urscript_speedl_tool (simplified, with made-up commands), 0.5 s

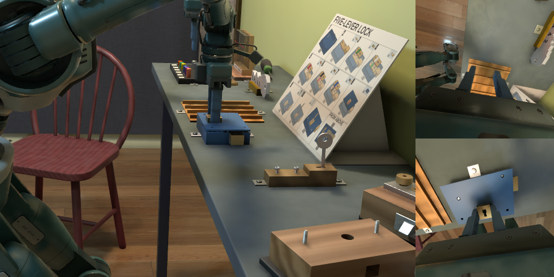R 35 389 1467, 0 100 -1, 16 -1 -99, 27. L 7 290 1779, 0 100 1, 99 0 16, 41. Base. Camera 438, 2 29 96, 100 -5 0

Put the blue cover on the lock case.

right: speedl(in_tool([0.000, -0.001, 0.009, 0.00, -0.01, -0.02]), a=5)
right: rq_move(170)
left: speedl(in_tool([0.000, 0.000, 0.000, 0.00, 0.00, 0.00]), a=5)
left: rq_move(161)
set_base([0.000, 0.000, 0.000])
